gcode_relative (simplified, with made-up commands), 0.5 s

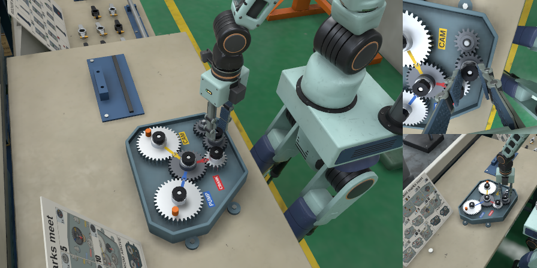R 298 -32 101, 0 -1 -100, -91 -42 0, 31. Base. Camera 605 551 828, -27 -60 -75, -94 34 7

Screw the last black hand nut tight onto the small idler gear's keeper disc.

G91 G1 X0.0 Y0.0 Z0.0 A0.0 B0.0 C0.0 S18.2
